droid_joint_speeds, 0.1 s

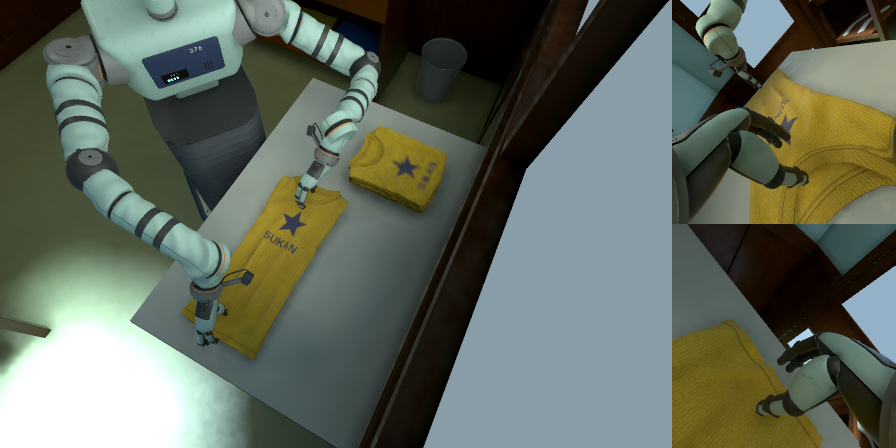R joints 105 31 -96 46 -135 81 -112, 757 -175 37, 3 3 -100, 72 -69 1, 49, tips 12 9 106, 19 70 107, 2 71 106. L joints 48 57 -27 111 97 -71 8, 535 150 37, 5 -15 -99, -51 84 -15, 44, tips 12 -15 106, 19 -71 107, 3 -72 107. Torso joints 128. Base. Camera 1009 -8 912, -38 20 -91, 45 89 1

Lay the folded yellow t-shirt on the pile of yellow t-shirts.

[0.13, 0.40, -0.06, 0.97, -0.22, 0.17, 0.66, 0.21, 0.000, 0.000, 0.000, 0.000, 0.000, 0.000, 0.000, 0.000, 0.000, 0.39, -0.14, -0.15, -0.46, 0.36, -0.22, -0.11, 0.21, 0.000, 0.000, 0.000, 0.000, -0.012, -0.004, 0.001, -0.021, -0.002, 0.000, 0.000, 0.000, 0.00]
